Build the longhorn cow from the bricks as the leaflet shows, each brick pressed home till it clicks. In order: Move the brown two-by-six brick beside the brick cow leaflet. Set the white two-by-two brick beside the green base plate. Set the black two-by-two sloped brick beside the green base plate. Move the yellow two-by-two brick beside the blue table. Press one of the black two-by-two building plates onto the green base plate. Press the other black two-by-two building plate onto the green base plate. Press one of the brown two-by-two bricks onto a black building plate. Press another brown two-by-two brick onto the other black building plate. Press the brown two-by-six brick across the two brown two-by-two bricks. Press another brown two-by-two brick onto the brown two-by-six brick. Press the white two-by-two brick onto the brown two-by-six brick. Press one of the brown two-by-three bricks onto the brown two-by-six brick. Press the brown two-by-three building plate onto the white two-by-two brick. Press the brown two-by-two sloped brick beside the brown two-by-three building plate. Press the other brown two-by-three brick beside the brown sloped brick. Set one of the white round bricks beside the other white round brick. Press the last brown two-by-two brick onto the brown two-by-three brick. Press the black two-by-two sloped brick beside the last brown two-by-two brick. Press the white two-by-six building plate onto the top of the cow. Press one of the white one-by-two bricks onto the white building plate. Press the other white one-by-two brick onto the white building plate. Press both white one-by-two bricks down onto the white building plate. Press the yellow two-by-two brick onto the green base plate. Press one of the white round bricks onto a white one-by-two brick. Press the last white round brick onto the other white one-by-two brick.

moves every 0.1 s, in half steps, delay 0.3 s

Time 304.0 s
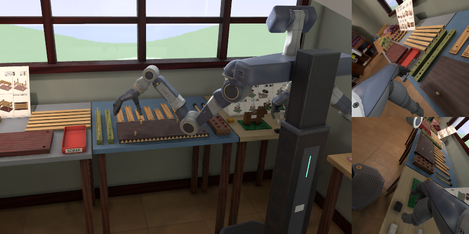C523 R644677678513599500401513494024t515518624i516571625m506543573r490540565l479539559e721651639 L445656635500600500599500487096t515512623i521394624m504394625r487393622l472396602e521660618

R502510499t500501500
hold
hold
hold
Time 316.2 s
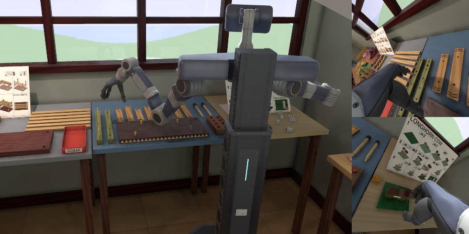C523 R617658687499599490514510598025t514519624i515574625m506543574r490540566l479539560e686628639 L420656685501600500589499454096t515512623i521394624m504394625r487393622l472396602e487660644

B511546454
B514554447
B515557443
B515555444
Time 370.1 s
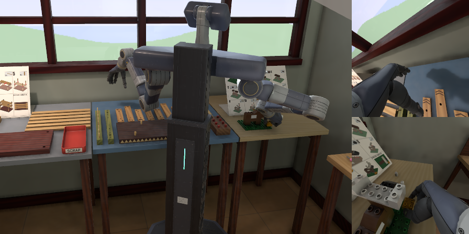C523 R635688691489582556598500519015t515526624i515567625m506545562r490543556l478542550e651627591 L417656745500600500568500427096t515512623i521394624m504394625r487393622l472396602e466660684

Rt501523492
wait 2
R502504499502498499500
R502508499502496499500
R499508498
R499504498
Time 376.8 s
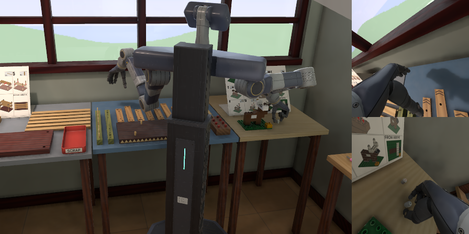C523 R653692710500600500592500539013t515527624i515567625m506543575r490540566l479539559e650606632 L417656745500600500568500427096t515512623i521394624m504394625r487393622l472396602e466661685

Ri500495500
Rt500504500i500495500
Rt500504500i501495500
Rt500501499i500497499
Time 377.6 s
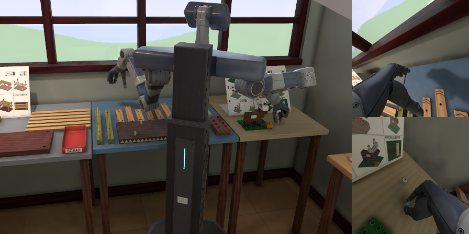C523 R653692710500600500592500539004t515532624i516559625m506543574r490540566l479539559e650606632 L417656745500600500568500427096t515512623i521394624m504394625r487393622l472396602e466661685

Ri502488496m500500497r500500497l501501497
Rm500500497r500500497
Rm500500497r500500497l500500498
hold
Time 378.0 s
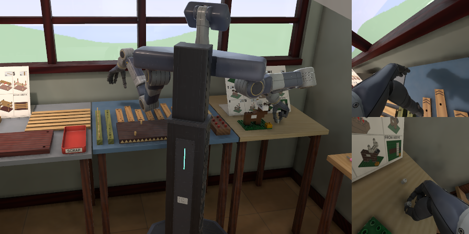C523 R653692710500600500592500539003t515533624i516558625m506544570r490540562l479540555e650606632 L417656746500600500568500427096t515512623i521394624m504394625r487393622l472396602e466661685

R500496497t502512497i501488496m500500497r500501497l500500498
R500476497e498482504
R499452498m500500497l500501498
R494430499500496500500
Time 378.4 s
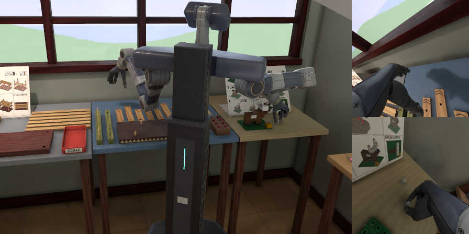C523 R653692710500600500592500539003t515533624i516559625m506544567r490541559l479540553e650606632 L417656746500600500568500427096t515512623i521394624m504394625r487393622l472396602e466661685

R489412499500490500500t502512496m500501498r499501499e501448482
R472404500500480500500e500444477
R453408499498468501500e507474467
R442422500498456501500e513510464
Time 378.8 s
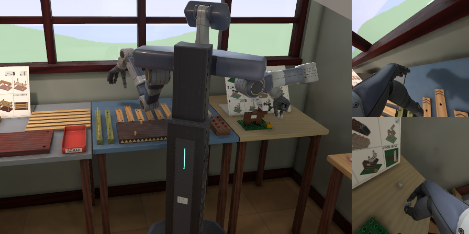C523 R652677710500600500591500542003t515533624i516559625m507544564r490541557l479541551e650596629 L417656746500600500568500427096t515512623i521394624m504394625r487393622l472396602e466660684

R434438501500450500500e509506470
R430448502500448500500e505504481
R429452500498448501500e506514485
R433456499498450501500
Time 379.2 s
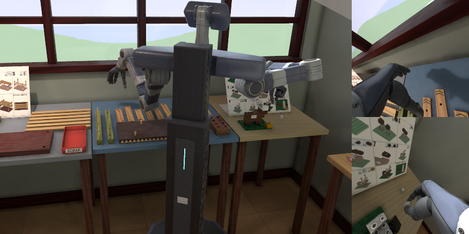C523 R640660711500600500573500568003t515533624i516559625m507545564r490542556l478541551e652593621 L417656745500600500568500427096t515512623i521394624m504394625r487393622l472396602e466661684

R442464500500454500500
R452488500500464500500
R466514499500476500500
R482524499501486502500
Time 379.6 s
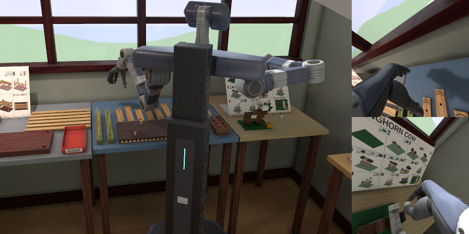C523 R625650711501600499543501590003t515533624i516559625m507545564r490542556l478541551e653594619 L417656746500600500568500427096t515512623i521394624m504394625r487393622l472396602e466660684

R494522499
R500514497
R500508497
R500504497
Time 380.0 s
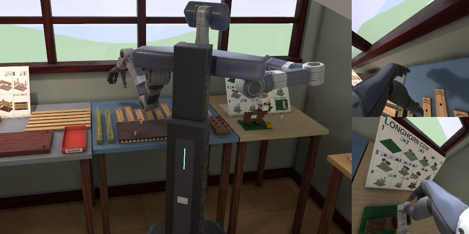C523 R620654712501600499531500595003t515533624i516559625m507545564r490542556l478541551e653597619 L417656746500600500568500427096t515512623i521394624m504394625r487393622l472396602e466660684

hold
hold
hold
hold
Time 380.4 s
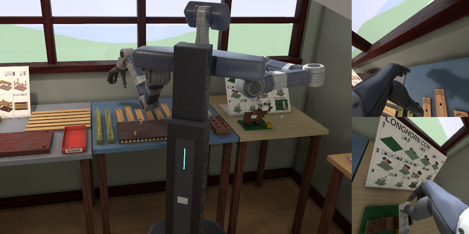C523 R620656711501600499532500595003t515533624i516559625m507545564r490542556l478541551e653598619 L417656746500600500568500427096t515512623i521394624m504394625r487393622l472396602e466660684

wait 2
R499502496e500496500
R497506492503500500500e500500497
R498506494e500502497
R500504497
R502504499
hold
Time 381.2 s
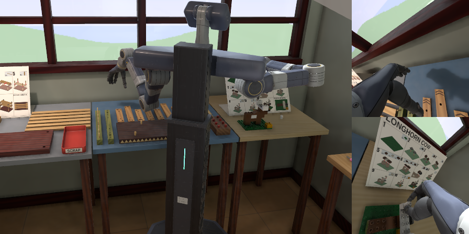C523 R620657711501600501532499595003t515533624i516559625m507545564r490542556l478541551e653598618 L417656745500600500568500427096t515512623i521394624m504394625r487393622l472396602e466661684

R502502499
R502502499
hold
R500504497
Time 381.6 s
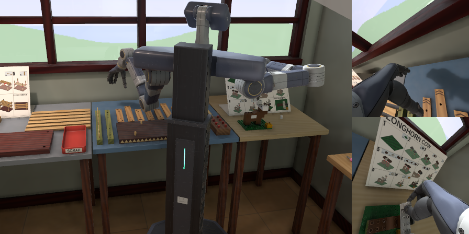C523 R620657711500600500532499595003t516533624i516559625m507545564r490542556l478541551e653598618 L417656746500600500568500427096t515512623i521394624m504394625r487393622l472396602e466661685

hold
hold
hold
R500504497
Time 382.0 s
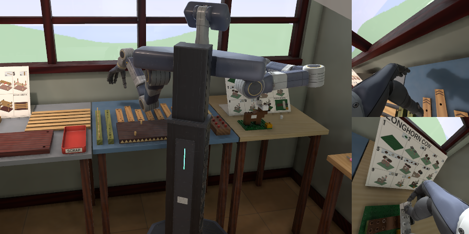C523 R620658711500600501532499595003t516533624i516559625m507545564r490542556l478541551e653599618 L417656746500600500568500427096t515512623i521394624m504394625r487393622l472396602e466661685

R500508497
R500508497
hold
hold
hold
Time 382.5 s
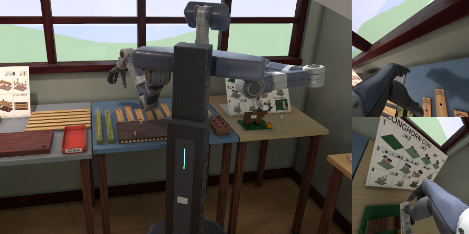C523 R620659711500600501532499595003t516534624i516559625m507545564r490542556l478541551e653599618 L417656745500600500568500427096t515512623i521394624m504394625r487393622l472396602e466661685

hold
hold
R500504497t500512497m500500499r500501499l500501500
hold
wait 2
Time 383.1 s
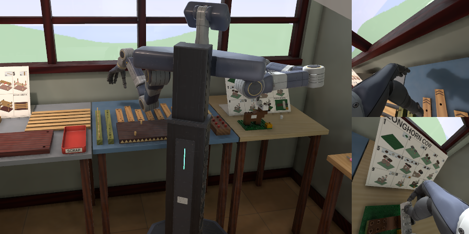C523 R620659711500600501532499595003t516534624i516559625m507545563r490542556l478541551e653599618 L417656745500600500568500427096t515512623i521394624m504394625r487393622l472396602e466661685

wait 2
R503502498
R503500498t500509497i502491497
Rt500503499i501497499
R500500497t500499500i500501500
Rt500498500i499502500
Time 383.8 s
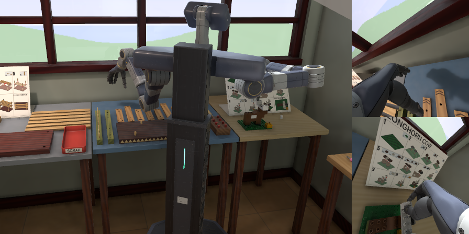C523 R620659711500600501532499595003t516533624i516559625m507545563r490543556l478542551e653599618 L417656745500600500568500427096t515512623i521394624m504394625r487393622l472396602e466661685

Rt500497500i499503500
Rt500496500i499504500
Rt500496500i500505500m500499505r500500503l501498502
Ri500504500m500499504r500499504l500499503
Rm500499508r500498507l501498506
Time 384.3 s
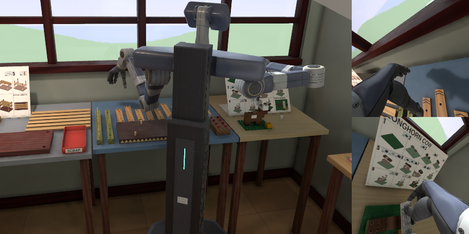C523 R621659711501600500532500595009t516530624i515563626m507545563r490543556l478542551e653599618 L417656746500600500568500427096t515512623i521394624m504394625r487393622l472396602e466661685

Rr500499504l500500504
R502496499m500501504r500501503l500500502
R502482499m500500502r500500502l500500502
R504470499m500500502r500500502
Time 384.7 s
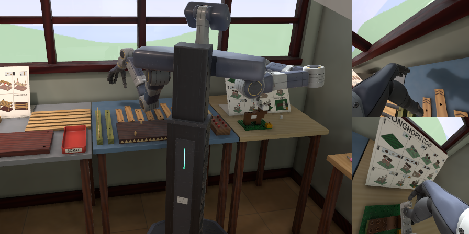C523 R620659711500600500532499595013t516527624i515567626m507543570r490541562l478540556e654599618 L417656746500600500568500427096t515512623i521394624m504394625r487393622l472396602e466661685

R515480503500496500500
R533500510500490500500t500499500m499500502r500499501l500500501
R552518517500484500500r500499501e504520489
R567530523500478500500i500501500e504528492
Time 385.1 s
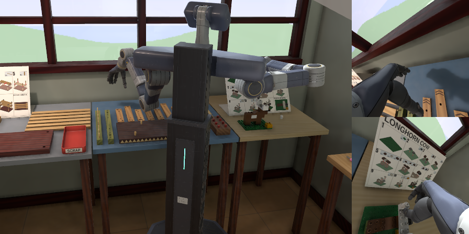C523 R622655712501600501530499595013t516527624i515567626m507543573r490541564l478540558e654598617 L417656745500600500568500427096t515512623i521394624m504394625r487393622l472396602e466661685

R580536526500476500500t500499500r500500501e502538496 Le502500499
R586538529500474500500t500498500i500502500r500500501l501499501e501544504
R589538532500472500500
R587538533502472499500
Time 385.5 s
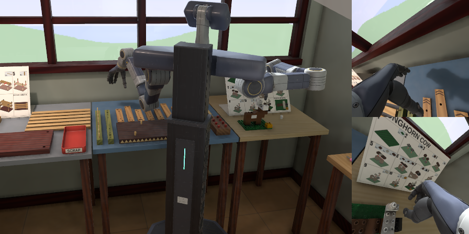C523 R636661717500600500516500599014t515526624i516568626m506543574r490540565l478540559e654604615 L417656746500600500568500427096t515512623i521394624m504394625r487393622l472396602e466660684

R582544529502474499500
R574550523502478499500
R552556515500484497500
R532558508500490497500e484532531
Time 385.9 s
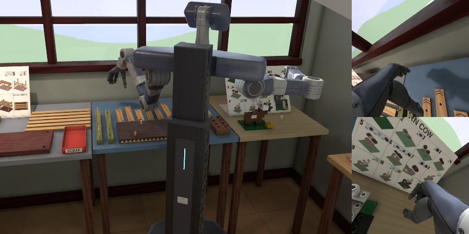C523 R656670724499600500495500600017t515524624i516569626m506543574r490540566l479539560e653616621 L417656746500600500568500427096t515512623i521394624m504394625r487393622l472396602e465661685

R515546503e489520521
R504530499
R499514498
R500504497500500500500
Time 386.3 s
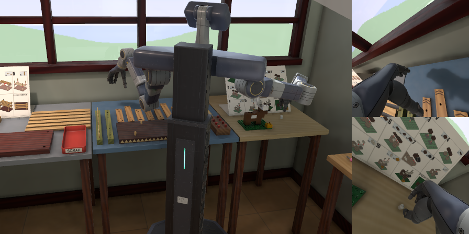C523 R664682727500600500487500599017t515524624i516569626m506543574r490540566l479539560e650623627 L417656746500600500568500427096t515512623i521394624m504394625r487393622l472396602e466660684

hold
R499498498
hold
hold
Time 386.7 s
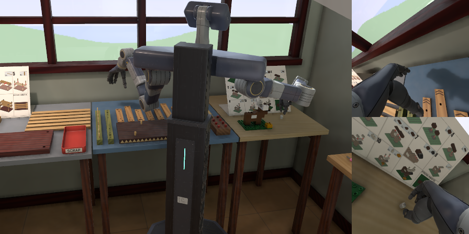C523 R664684727500600500487500599017t515524624i516569626m506543574r490540566l479539560e649625627 L417656745500600500568500427096t515512623i521394624m504394625r487393622l472396602e466660684

R499498498
hold
R499498498
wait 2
R496510498
R496522498500498500500
R498526497
R499522498
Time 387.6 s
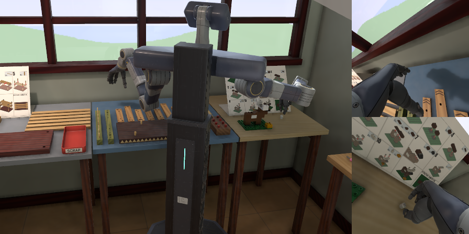C523 R664685727500600500487500599017t515524624i516569626m506543574r490540566l479539560e649625627 L417656745500600500568500427096t515512623i521394624m504394625r487393622l472396602e466660684

R499520498
R499518498
hold
R499500498
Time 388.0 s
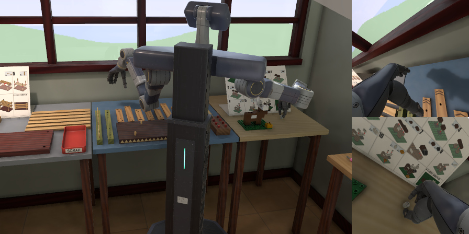C523 R664691727500600500486500599017t515524624i516569626m506543574r490540566l479539560e648628628 L417656746500600500568500427096t515512623i521394624m504394625r487393622l472396602e466660684

Rt500504500i500495500
Rt500505500
Rt500505500i500494500
Rt500504500i500494500
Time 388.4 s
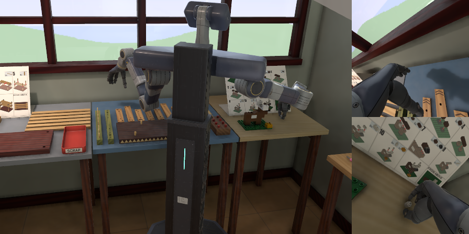C523 R663692727500600500486500599016t515525624i516568626m506543574r490540566l479539560e647629628 L417656745500600500568500427096t515512623i521394624m504394625r487393622l472396602e466660684

Rt500504500i500494500
Rt499504500i500494500
Rt499504500i500494500
Rt500503499i501495498
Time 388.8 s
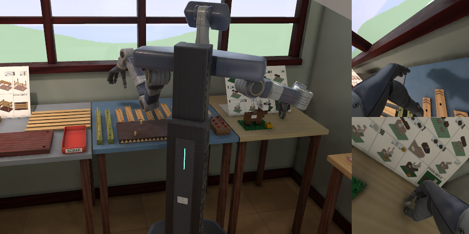C523 R664692727500600500486500599006t515531624i516560626m506543574r490540566l479539560e647629628 L417656745500600500568500427096t515512623i521394624m504394625r487393622l472396602e466660684

Rt501508497i501491496m500500498r500500498l500501498
Rt502513496i502487495m501500497r500500497l501500497
Rt502514496i502488496r500500497l501500497
Rm500500497r500500497l501500497
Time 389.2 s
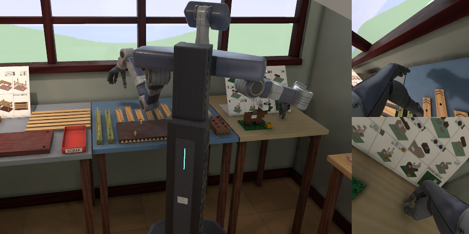C523 R664692727500600500486500599004t515531624i516558625m506543574r490540566l479539559e647629628 L417656745500600500568500427096t515512623i521394624m504394625r487393622l472396602e466660684

Rm500500497r500500497
Rm500500497r500500497l500500498
Rm500500497r500500497l500500498
R499496498
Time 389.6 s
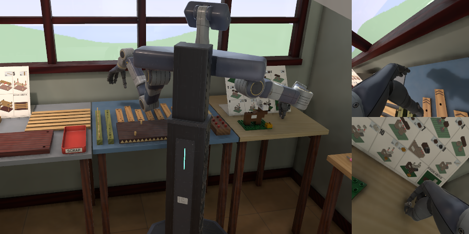C523 R664692727500600500486500599003t515532624i516558626m506544570r490540562l479539555e647629628 L417656745500600500568500427096t515512623i521394624m504394625r487393622l472396602e466660684

R499478498m500500497r500501497l500501498
R498456497
R495434494m500500497l500501498e514464492
R490418487e518454484
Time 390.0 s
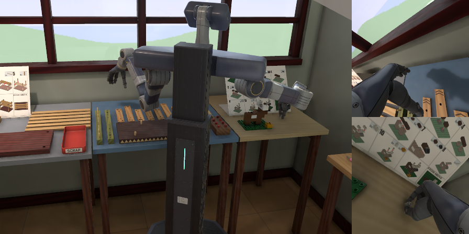C523 R663690727500600500486500599003t515532624i516558626m506544567r490540559l479540553e648628628 L417656746500600500568500427096t515512623i521394624m504394625r487393622l472396602e466660684

R476414476m500501498r499501499l500501499e519454469
R460420463500498500500e519458457
R446434451500496500500e517464444
R436448441500496500500m500500499r500502499e514470443
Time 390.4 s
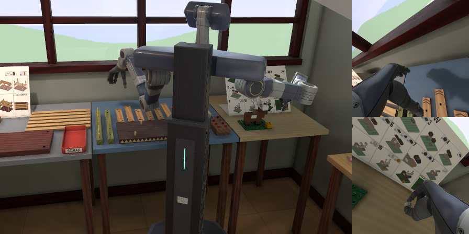C523 R661674724500600500486500599003t515532624i516558626m507544564r490541557l478541551e652619623 L417656746500600500568500427096t515512623i521394624m504394625r487393622l472396602e466660684

R429460436500496500500e510474441
R428466435498496501500e506476447
R428468435498496501500e503474449
R428470435498496501500e500474452
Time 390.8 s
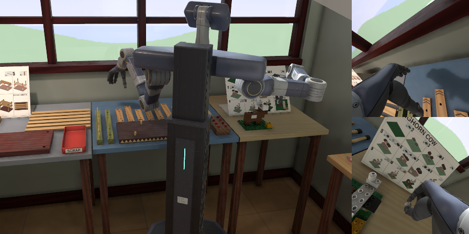C523 R647662712501600500483500599004t515532624i516558626m507545563r490543556l478541551e655612609 L417656745500600500568500427096t515512623i521394624m504394625r487393622l472396602e466660684

R432470439500496500500
R439474446500496500500
R454482458
R468492472498498501500
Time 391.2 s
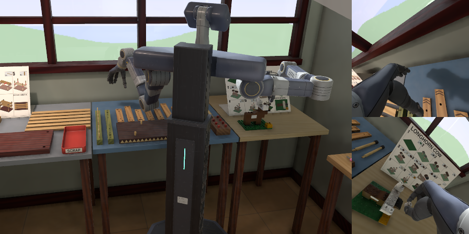C523 R632655698502600500481500598004t515532624i516558626m507545563r490543556l478541551e655606597 L417656745500600500568500427096t515512623i521394624m504394625r487393622l472396602e465661685

R482506484
R492512493
R499512498
hold
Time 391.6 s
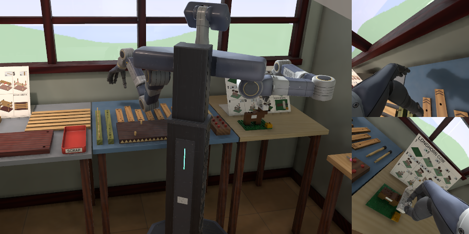C523 R624654692502600499479501598004t515532624i516558626m507545563r490543556l478541551e654605593 L417656745500600500568500427096t515512623i521394624m504394625r487393622l472396602e466661685

R499502498
hold
hold
R500500497
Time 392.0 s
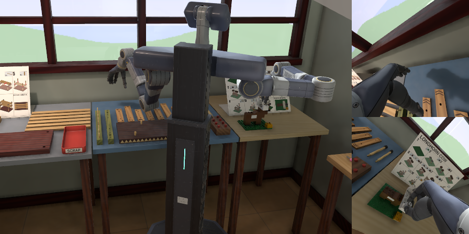C523 R624655692501600499479501598004t515532624i516558626m507545563r490543556l478541551e654606593 L417656746500600500568500427096t515512623i521394624m504394625r487393622l472396602e466661685

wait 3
R499500498496500498500
R500502497495502497500e501482512
R500504497496502498500
R499504498
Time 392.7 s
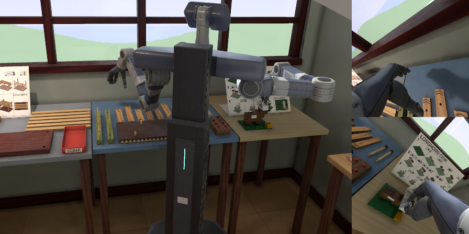C523 R624656691501600499479501598004t515532624i516558626m507545563r490543556l478541551e655606593 L417656745500600500568500427096t515512623i521394624m504394625r487393622l472396602e466661685

R499504498
R500502500
R502502499t503513496
R502502499
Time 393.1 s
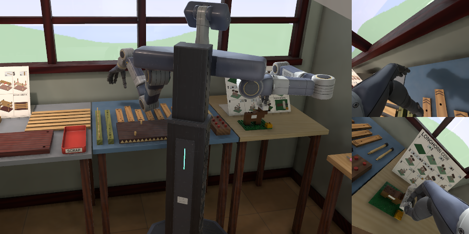C523 R624657691503600496480504598004t515532624i516558626m507545563r490543556l478541551e655604594 L417656746500600500568500427096t515512623i521394624m504394625r487393622l472396602e466660684

R500502500
hold
R499500498
hold
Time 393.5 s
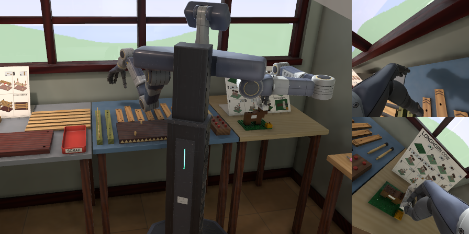C523 R624657692503600496480504598004t516533624i516558626m507545563r490543556l478541551e655604594 L417656745500600500568500427096t515512623i521394624m504394625r487393622l472396602e466660684

hold
R500504497
R500508497
hold
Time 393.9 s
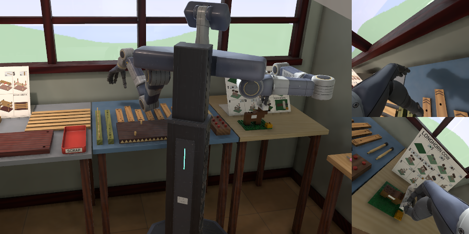C523 R624658692503600496480504598004t516533624i516558626m507545563r490543556l478541551e655605595 L417656746500600500568500427096t515512623i521394624m504394625r487393622l472396602e466660684

hold
hold
hold
hold
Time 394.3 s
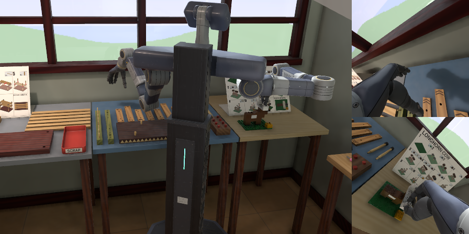C523 R624658692503600496480504598003t517533624i516558626m507545563r490543556l478541551e655605594 L417656745500600500568500427096t515512623i521394624m504394625r487393622l472396602e466660684

R499500498t500512496
R499498498t500509497i501491497
Rt500503499i500497499
Rt500499500i500501500
Rt501498500i500502500
Rt501497500i500503500
Rt500496500i499504500
Rt499496500i499507500m500499505r500498503l500500503
Rt499499500m500499504l500499503
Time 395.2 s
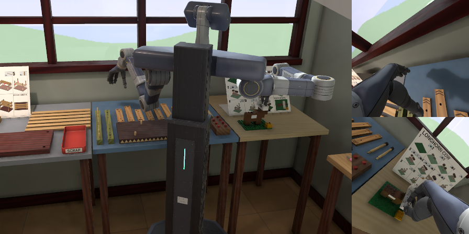C523 R624658692503600496480504598007t517530624i516560626m507545563r490543556l478541551e655605595 L417656745500600500568500427096t515512623i521394624m504394625r487393622l472396602e466660684

Rt499500500m500499508r500498507l501498506
Ri500501500r500500504l500499503
R500496497t499500500m500501504r500500503l500500503
R500478497m500500502r500500502l500500502
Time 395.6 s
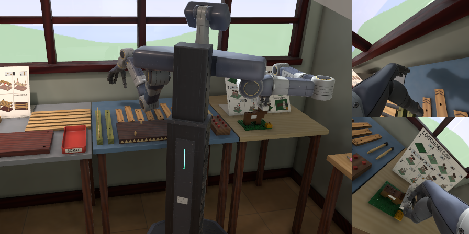C523 R624658692503600496480504598013t516527624i515566626m507544567r490541559l478541554e655605595 L417656745500600500568500427096t515512623i521394624m504394625r487393622l472396602e466660684

R499458498m499500502r500500502
R499456498r500500502
R499464498m500500502r500500502l501500501e500478500
R499478498
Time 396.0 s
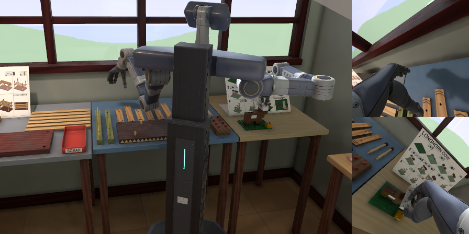C523 R624655692503600496480504598013t515527624i515567626m507543572r490541563l478540558e655603594 L417656746500600500568500427096t515512623i521394624m504394625r487393622l472396602e466660684

Rr500499501
Rl500499501
hold
hold
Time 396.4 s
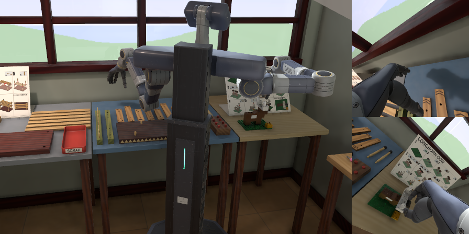C523 R624649692503600496480504598013t515527624i515567626m507543574r490541566l479540559e654600594 L417656745500600500568500427096t515512623i521394624m504394625r487393622l472396602e466660684

hold
Rt504502500i500503500m500500501
Rt528515497i499523500m499501514r500500505l501500501
Rt547533485i500550491m497530546r498509535l500500514
Rt545550469i505561479m495582544r494552554l492523540
Rt519557458i510548476m497601513r492596530l482565536
